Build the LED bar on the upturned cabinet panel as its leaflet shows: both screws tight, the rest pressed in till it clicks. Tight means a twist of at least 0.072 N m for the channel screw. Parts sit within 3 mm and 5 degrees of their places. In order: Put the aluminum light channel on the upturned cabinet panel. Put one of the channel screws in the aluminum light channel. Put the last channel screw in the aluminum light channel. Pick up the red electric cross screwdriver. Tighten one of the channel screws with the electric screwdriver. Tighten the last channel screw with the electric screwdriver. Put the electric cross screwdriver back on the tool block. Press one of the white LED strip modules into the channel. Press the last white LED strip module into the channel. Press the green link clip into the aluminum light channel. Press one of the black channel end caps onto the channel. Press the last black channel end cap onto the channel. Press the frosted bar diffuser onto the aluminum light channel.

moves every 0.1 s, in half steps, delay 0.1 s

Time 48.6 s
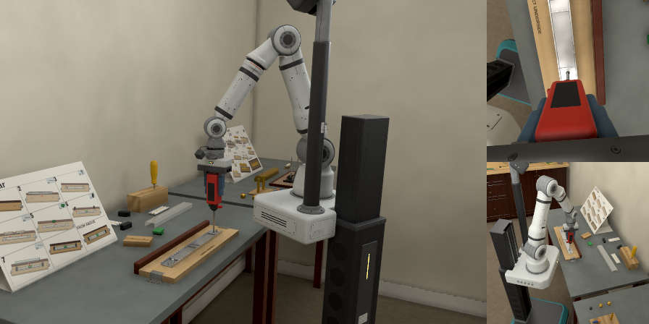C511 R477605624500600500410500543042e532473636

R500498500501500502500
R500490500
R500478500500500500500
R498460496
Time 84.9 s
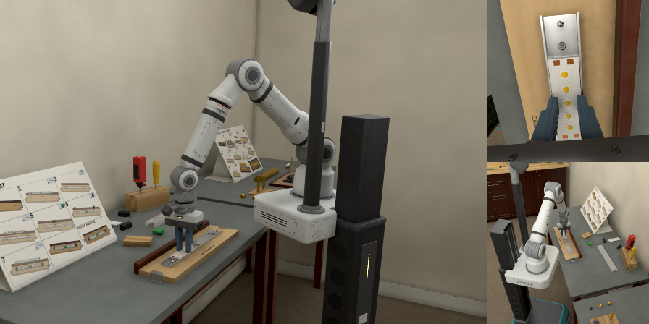C511 R457639578500600500408500540022e500503603

R500476500
R500442500
R503420501
R500436500
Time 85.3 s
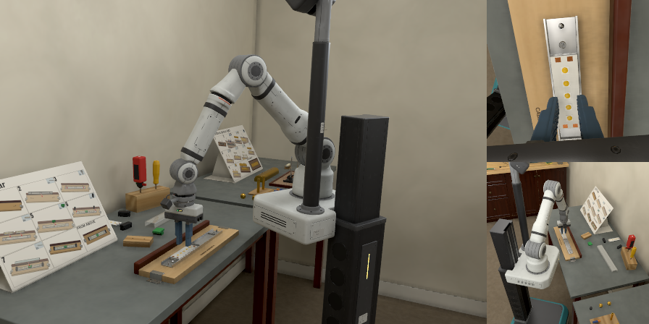C511 R457631578500600500408500539022e503499605

R500464500
R500484500
hold
hold
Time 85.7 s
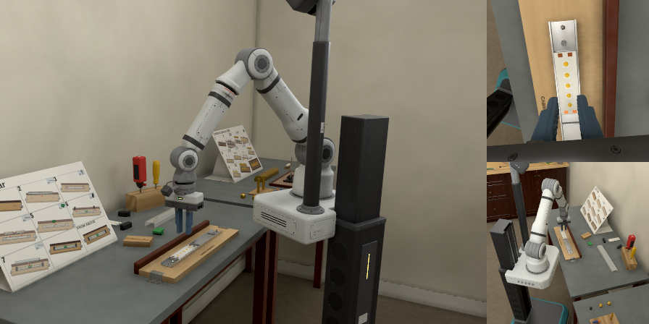C511 R457624578500600500408500540022e508494608

hold
hold
hold
B495500507
B485500520
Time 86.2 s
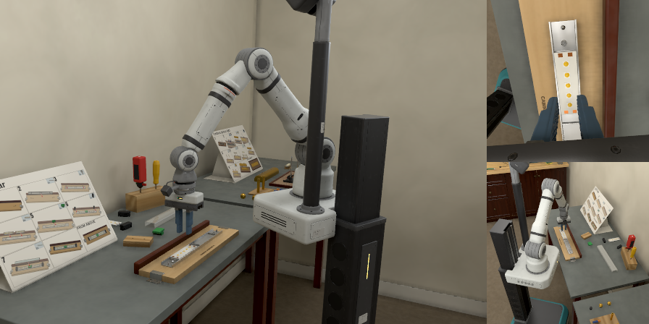C511 R457624578500600500408500539022e508494608

B475499537
R506498493 B466500551
R501500497 B459499565
B455498579
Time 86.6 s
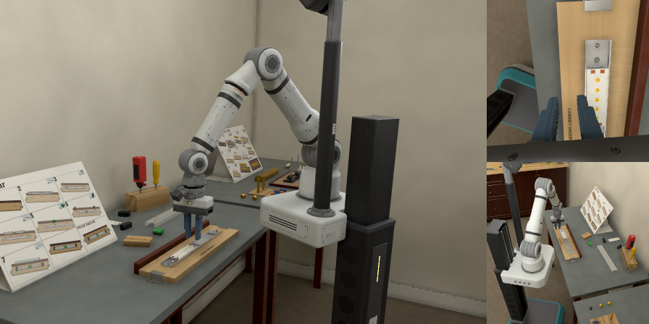C511 R467624563500600500406501534022e516493597

R505500496 B455497586
B456497589
B459495585
B464494573
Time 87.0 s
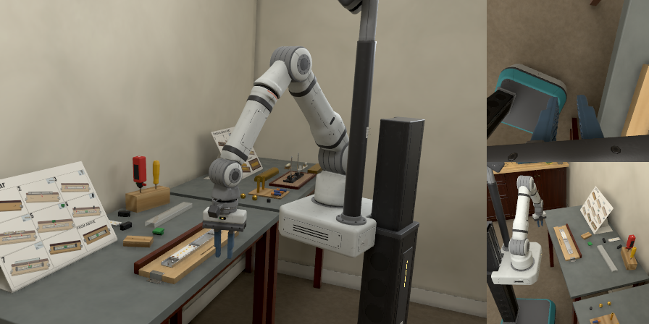C511 R493624530501600500401501517022e535494571

B474495559
R494502501500500500500 B484492538
R494502505 B493489512
B503488509
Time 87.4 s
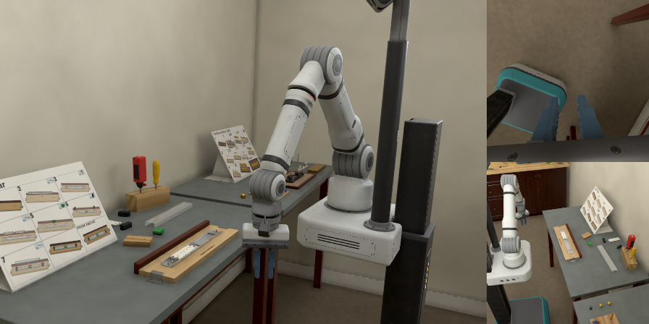C511 R517624505500600500400500501022e551494554

B515488522
B527489543
R498500501 B536491568
B544493591
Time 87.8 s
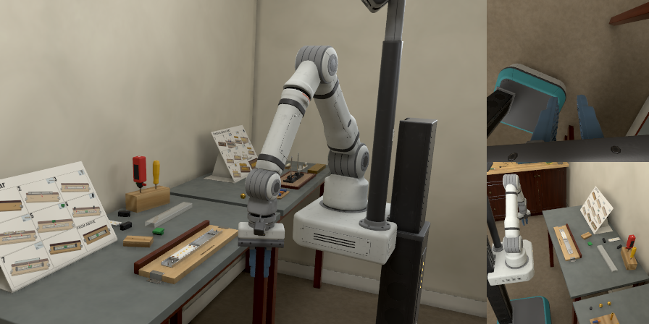C511 R512624508500600500400500500022e546494556

R504500498 B549495607
R501500497 B549497614
B545497613
B538499604
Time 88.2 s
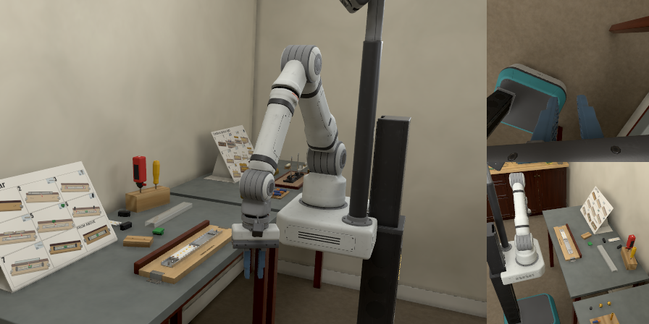C511 R510624505500600500401500486022e538494557

B530501585
B515499560
hold
R506496504
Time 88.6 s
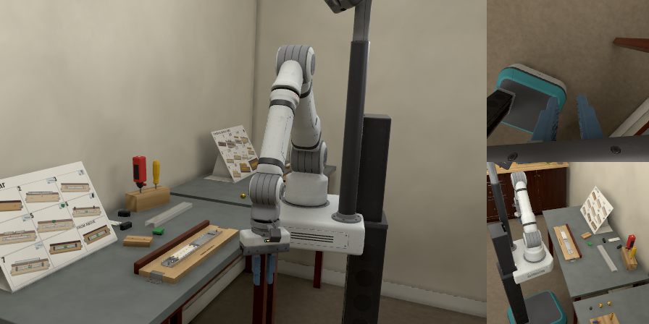C511 R517625498501600500405501470022e536494554

hold
R491502500
hold
hold
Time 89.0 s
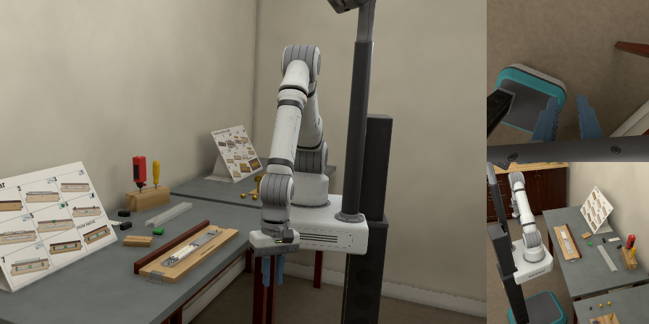C511 R521624497500600500406500467022e538494554

hold
hold
hold
hold
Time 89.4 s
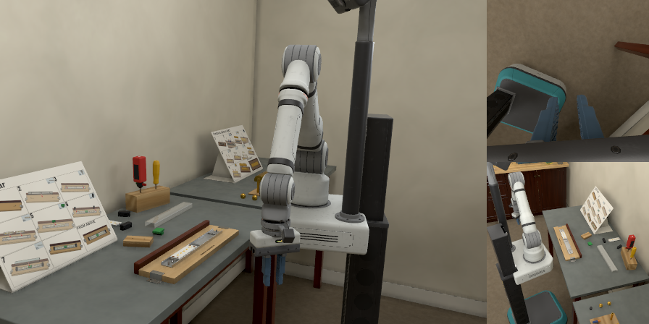C511 R521624497500600500406500467022e538493554

R490500520500500500530 B500500500
R477498544
R459498572500496500500
R445498590500490500500
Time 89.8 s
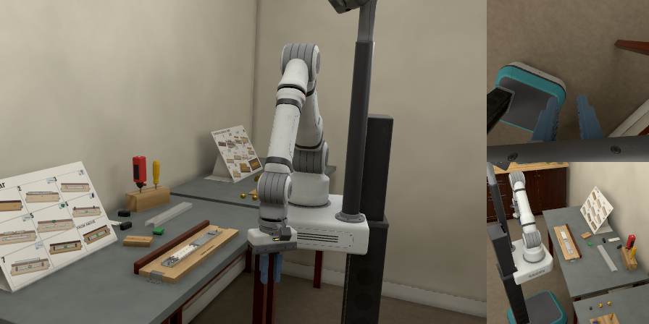C511 R519624501500600500406500467022e537492556

R435498601500488500500
R429498604500486500500
R427498603500484500500
R426498601501484502500
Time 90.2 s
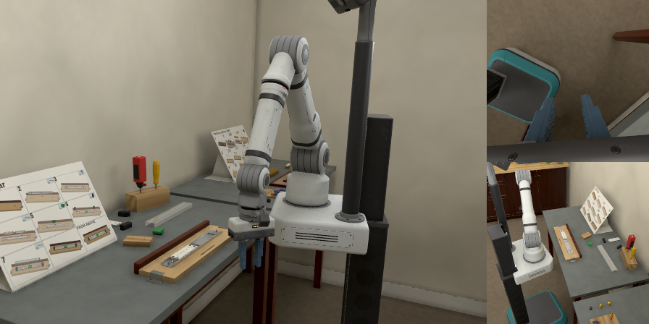C511 R506624522500600499409500460036e529487566

R423498600501484502500
R422500598502484499500
R420500597502484499500
R418500598501484502500
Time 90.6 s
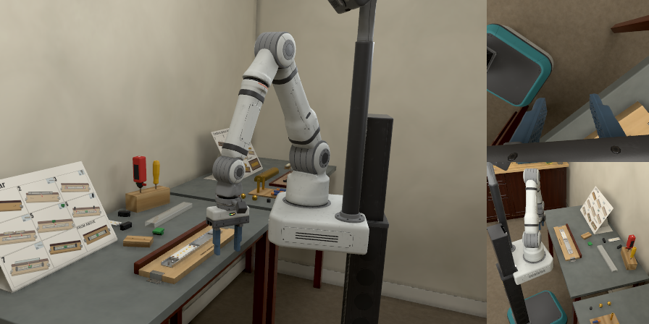C511 R490624544500600499414500449052e520484578

R417500596501484502500
R416500595501482502500
R415500593503482501500
R414500594502484499500
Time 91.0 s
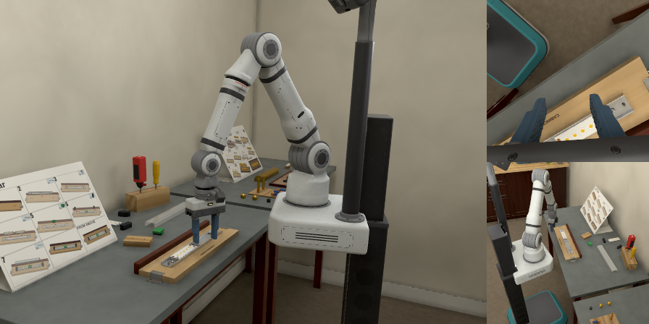C511 R472624564500600499421500439052e511484589

R414502594500484500500
R411502593501484502500
R410502591501484502500
R409502589501484502500
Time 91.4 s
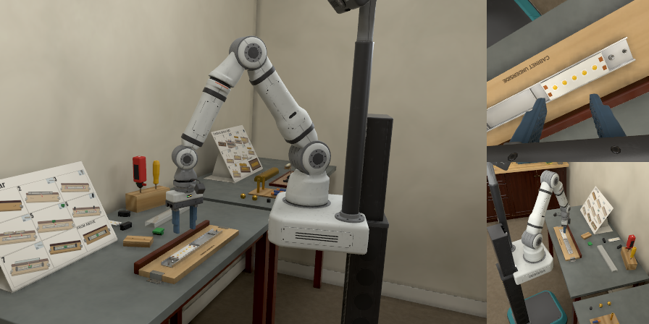C511 R455624585500600499429500430052e501486600

R409504589503484501500
R407504588503484501500
R407504588500484500500
R408506587500484500500
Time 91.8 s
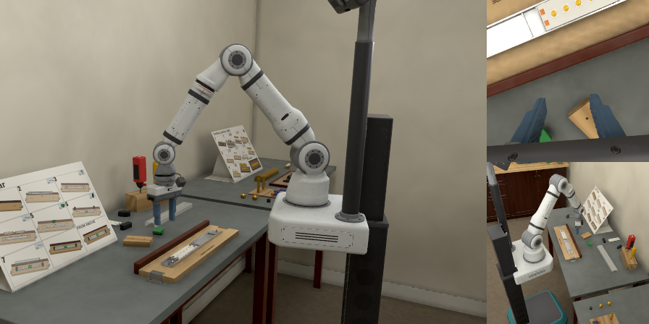C511 R435624604500600500438500422052e492492611

R407506585501484502500
R407506584501484502500
R404506583501484502500
R404508583501484502500
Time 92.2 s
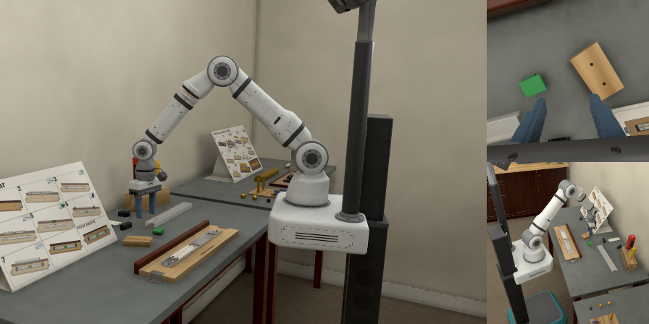C511 R416626623500600500447500415052e482501621

R403512581500484500500
R402514579500486500500
R402516579501490502500
R402518574501492502500
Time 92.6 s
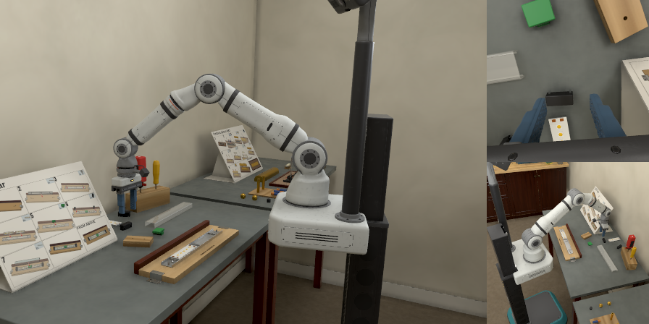C511 R395628640501600499457500409052e471517630

R413524563
R426530550
R453528531
R476522516
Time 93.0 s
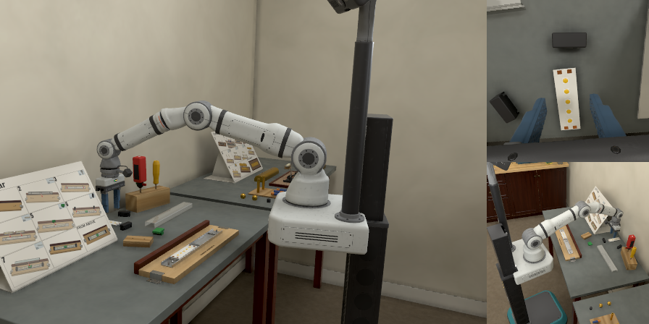C511 R377633654501600499461500408052e462541638

R491510504
hold
hold
hold
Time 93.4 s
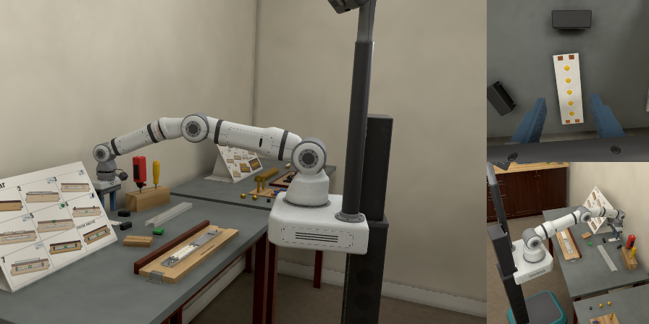C511 R374636657500600500461500408052e461549639

hold
R499520498500498500500
R500540496
R500546496500498500500
R499534498
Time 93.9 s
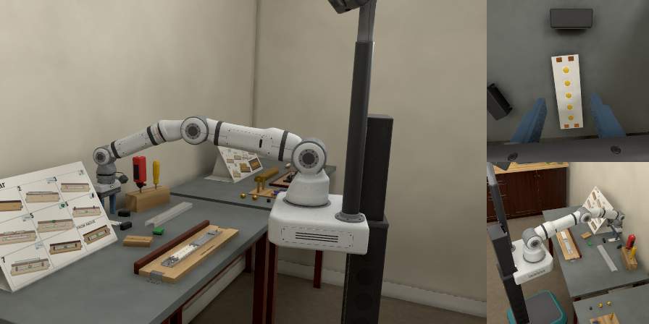C511 R374640656500600500462500408052e460552639

R500520500
hold
hold
R503498501500500500460
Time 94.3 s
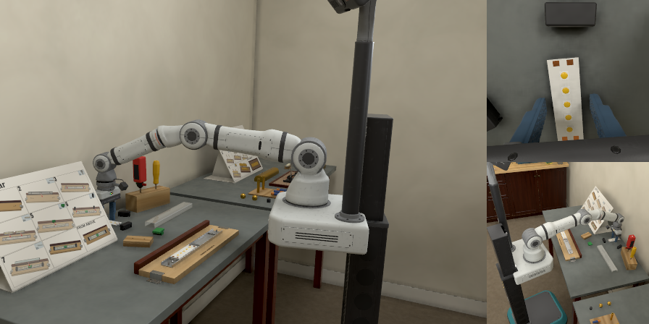C511 R374645656500600500462500408052e460555638

R503498501500500500460
R500500500500500500460
R500500500500500500460
hold
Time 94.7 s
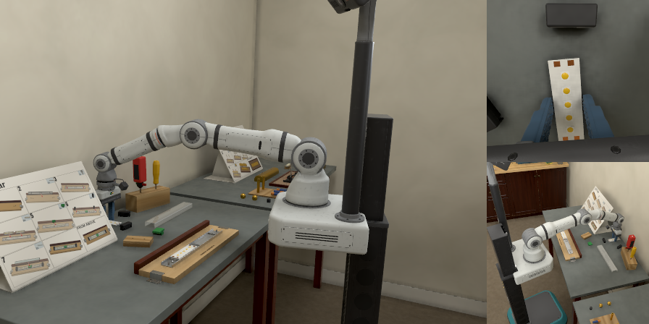C511 R374645656500600500462500408034e460555639

hold
R500500500
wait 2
R502478499
R507456497500496500500
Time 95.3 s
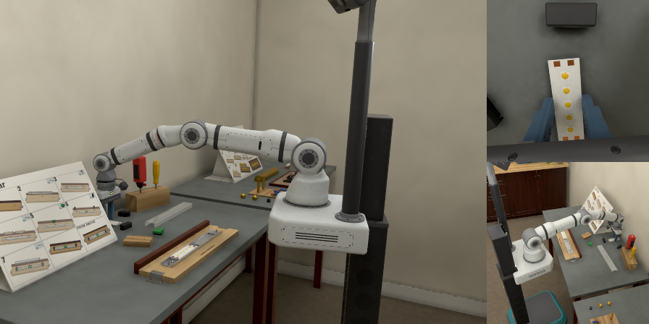C511 R374645656500600500462500407033e460555639

R531436490501482502500
R561434480500468500500
R588440470500454500500
R603456465499444498500
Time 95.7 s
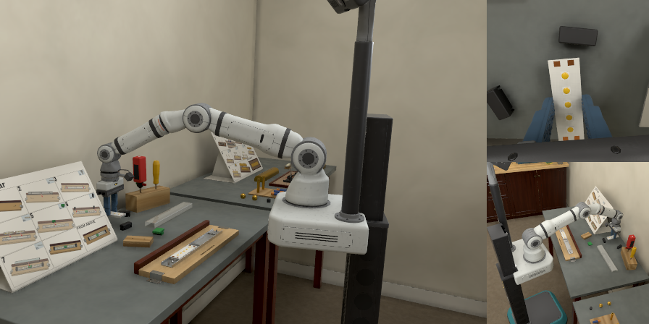C511 R380634654499600500474500403033e464537637

R612472461501440497500
R616480459501440497500
R617486458499440498500
R616490461499440498500
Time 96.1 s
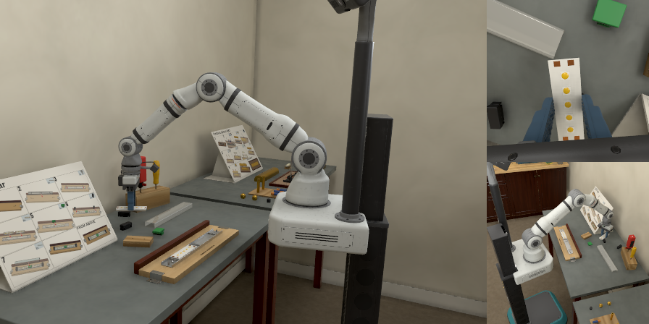C511 R403627646499600501516501401033e476511633

R617496463499440498500
R616498461499440498500
R616502459499440498500
R616504459500440500500
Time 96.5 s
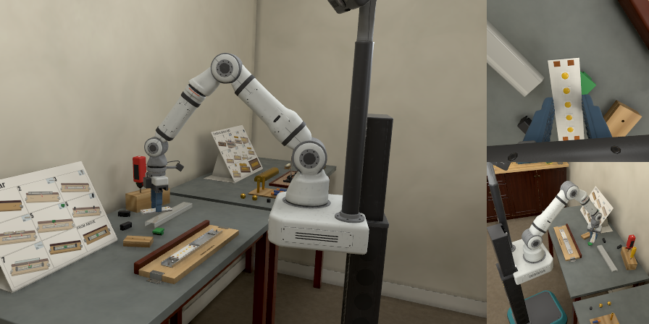C511 R427626637499600500557500418033e487496629

R615508462500440500500
R611510463499444498500
R599516467499458498500
R584520472499474498500
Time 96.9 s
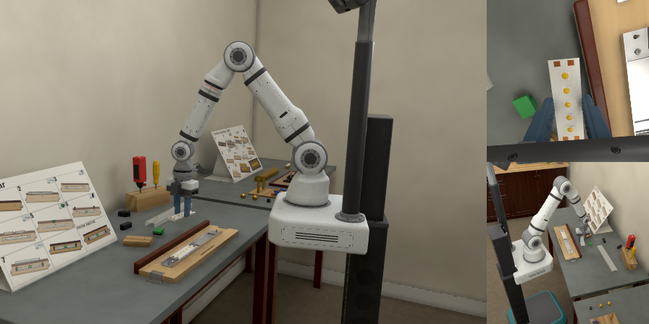C511 R451627628499600500586501450033e497487624

R557522480
R531520490
R514512496500500500500
R504504498
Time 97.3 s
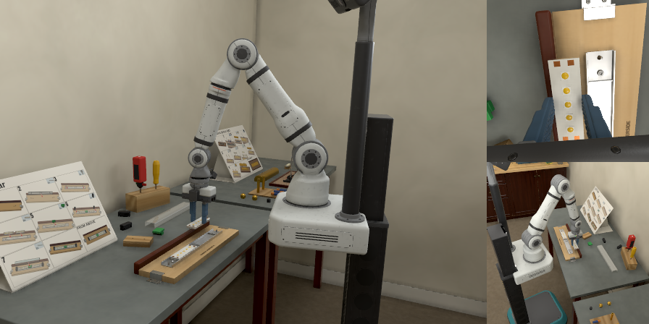C511 R464632624500600500592500460033e498486622

hold
hold
R506504484498500501500
R512506465495500503500
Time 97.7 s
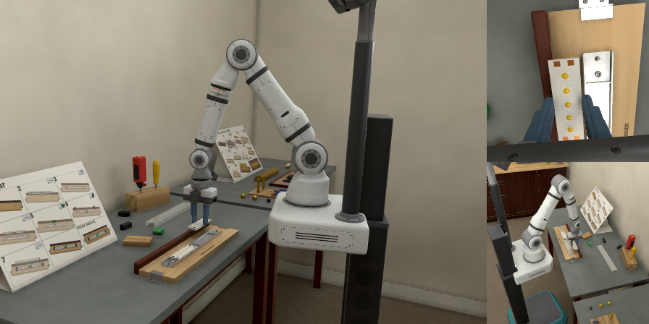C511 R465632624500600500592500460033e498487622

R519508451493500503500
R520510449492500502500
R518512449492500502500
R515512457493500503500
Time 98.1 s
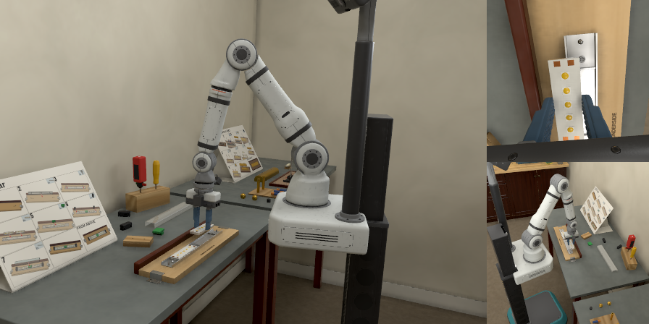C511 R468634615498600495592500460033e497487618

R509516476
R503518492
R501512502
R502506504
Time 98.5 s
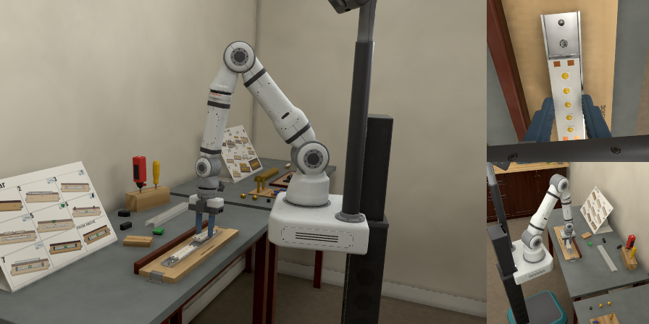C511 R470638609496600492592500460033e495489615

R502506504504500498500
R502510504509500496500
R501514502511500495500
R499518503509500496500
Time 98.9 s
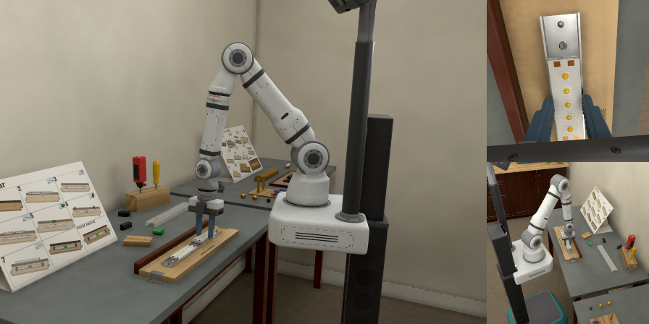C511 R470639609498600495592500460033e494490614

R499522503505502497500
R499524503
R498500501500500500500
hold
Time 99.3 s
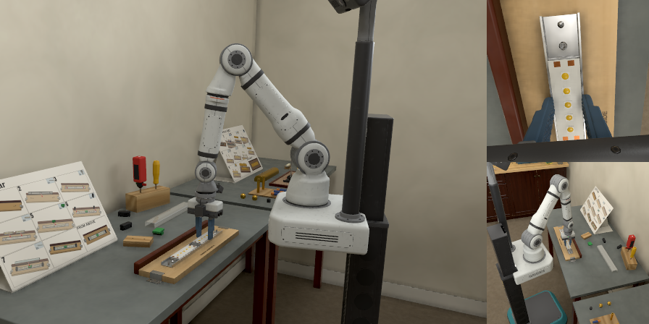C511 R470640609499600499592500460033e493491612

hold
hold
hold
R498500501500500500510
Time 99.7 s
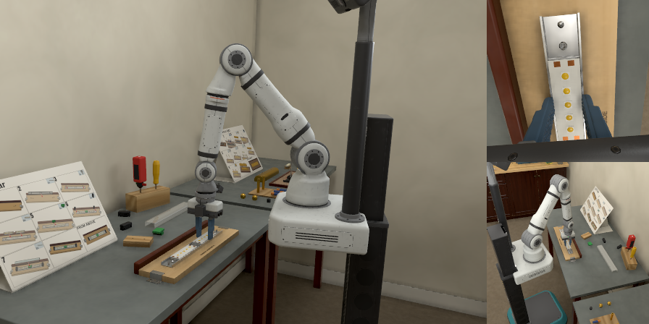C511 R470640609499600499592500460033e493491612

hold
R498494501
R499486503502500499500
R501488502
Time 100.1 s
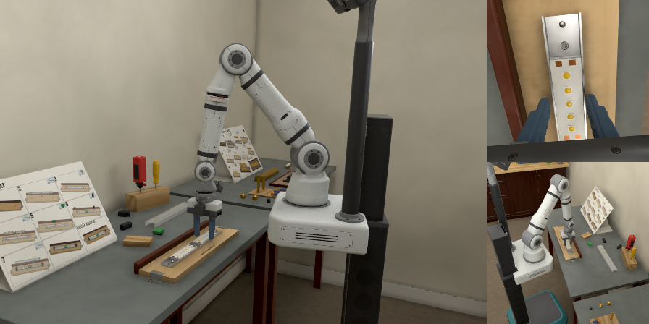C511 R470639609500600499592500460043e493491612

R500494500
hold
R500500500500500500479
hold
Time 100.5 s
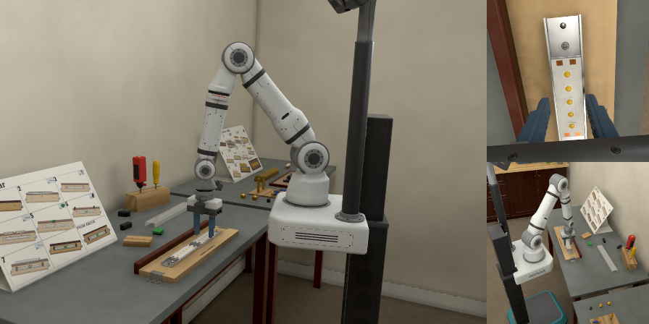C511 R470638609500600500592500460043e495489612

hold
hold
hold
hold
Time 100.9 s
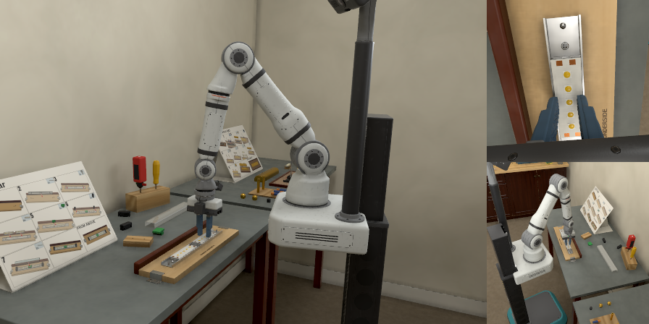C511 R470638609500600500592500460022e494490612

hold
R500506500
R500514500
R500520500
R500520500
R500520500
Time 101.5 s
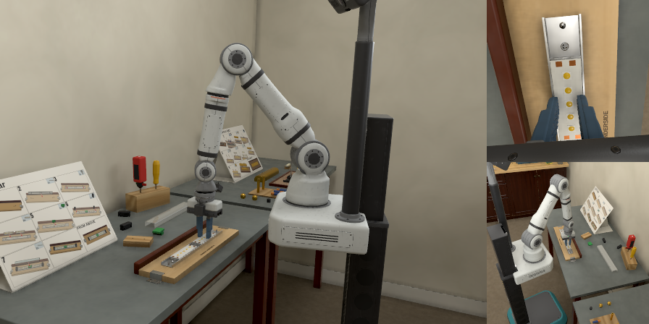C511 R470639609500600500592500460022e493491612

hold
hold
R500498500
R495476503499500498528
R472450515500496500500
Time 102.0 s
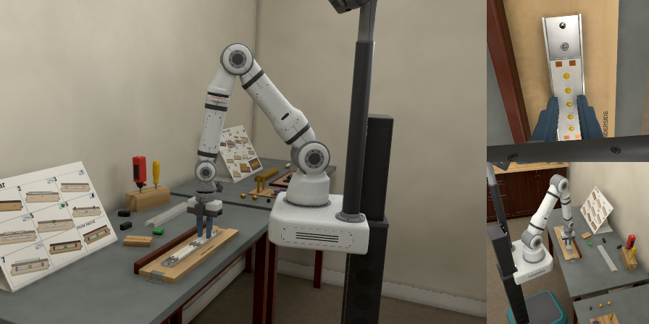C511 R470639609500600500592500460022e493491612

R444438531500492500500
R414452547500490500500
R392476557500488500500
R385494561500488500500
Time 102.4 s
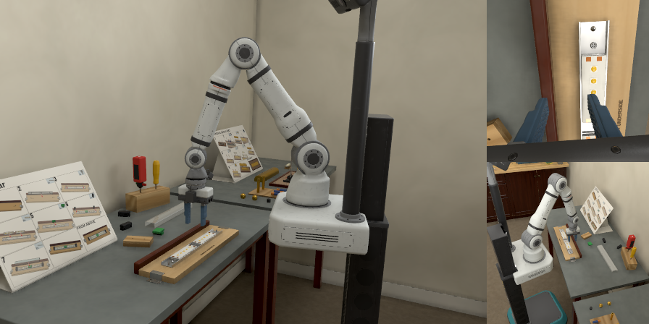C511 R459629615500600500594500465050e499486617

R388504562500488500500
R398514557501488502500
R410522549501490502500
R438526533
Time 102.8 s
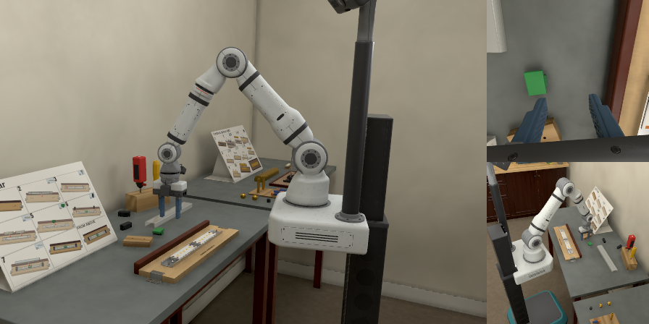C511 R436629628500600499596499473050e489494624

R466526518
R487516506
hold
hold
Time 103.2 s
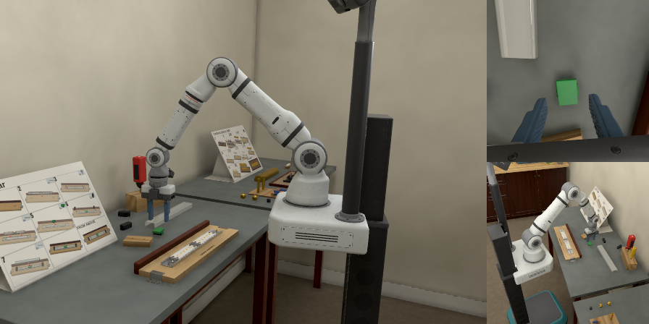C511 R427634633500600500597500475050e483501627

hold
R500522500500498500500
R499542498
R499548498
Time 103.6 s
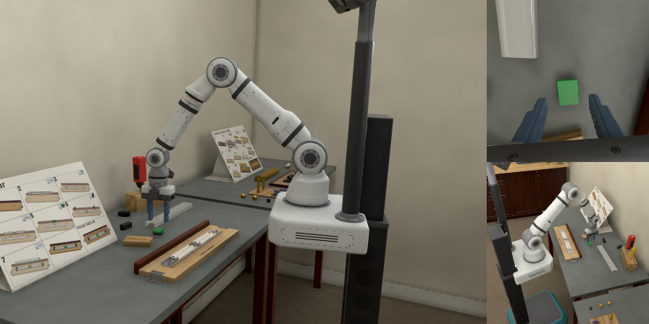C511 R427635633500600500597500476050e482502627

R500538500
R502522499
hold
hold
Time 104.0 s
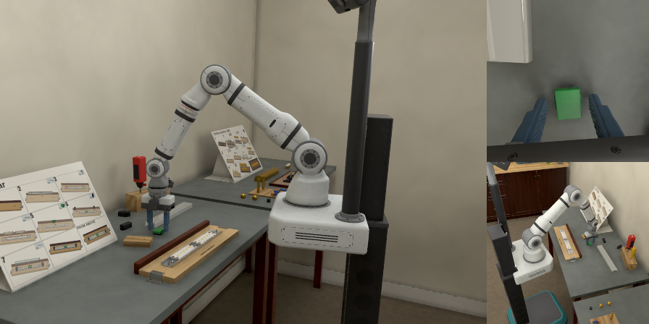C511 R427644633500600500597500476050e478507628

R503498501500500500460
R501498502500500500460
R500500500500500500460
R500500500500500500460
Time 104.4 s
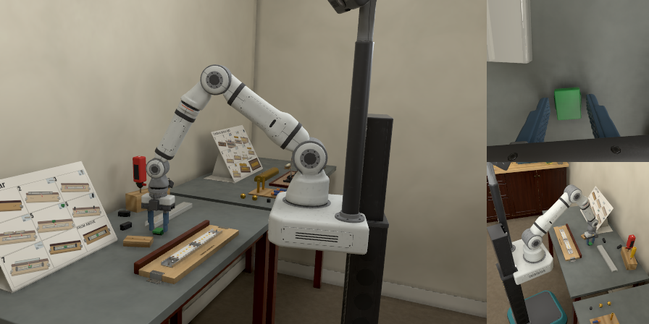C511 R427643633500600500597500476039e478507628

R500500500500500500465
hold
hold
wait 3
R502480499
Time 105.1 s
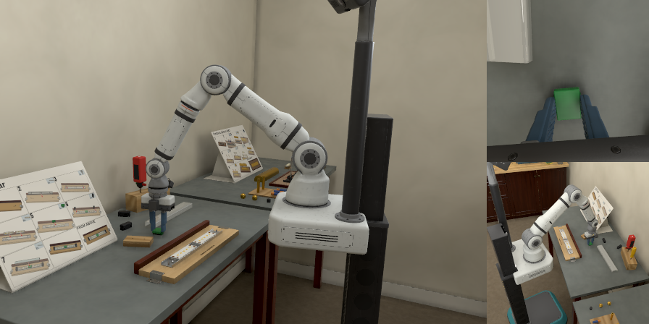C511 R427644633500600500597500476029e478507628

R506458493
R520440473500504500500
R538438449500508500500
R554450426502510499500
